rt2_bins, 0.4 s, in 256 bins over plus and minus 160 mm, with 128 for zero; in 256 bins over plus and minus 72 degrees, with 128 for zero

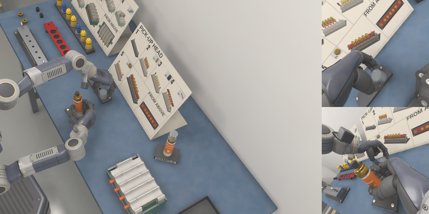R 478 -89 939, 6 95 -29, 100 -6 0, 29, tips 15 26 124, 21 69 125, 4 70 126, -12 68 122, -28 67 109. L 617 -68 903, 0 0 -100, -89 46 0, 31, tips 14 -20 124, 23 -67 125, 6 -65 125, -10 -41 66, -21 -39 60. Base. Camera 57 -897 2268, 44 38 -82, 78 -60 14

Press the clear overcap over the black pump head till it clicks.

0 128 128 128 128 128 128 218 128 128 128 128 128 128 128 128 128 128 128 128 128 128 128 126 128 135 128 128 128 223 129 113 125 128 135 126 128 134 126 128 128 125 129 128 126 128 128 128
